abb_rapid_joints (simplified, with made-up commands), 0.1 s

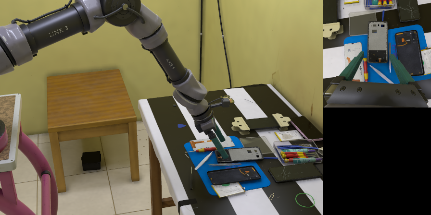R joints -19 70 -4 80 -67 8 -86, 957 84 47, 47 -3 -88, -22 -97 -9, 80. Camera 484 -1167 917, 18 86 -48, 98 -22 -2
MoveAbsJ [-19.2,70.4,-4.0,80.2,-67.5,8.3,-85.5], v10, fine, tool0;
g_MoveTo 79.5;

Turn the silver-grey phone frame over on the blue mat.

MoveAbsJ [-13.5,71.7,5.1,77.5,-69.4,16.6,-98.5], v400, fine, tool0;
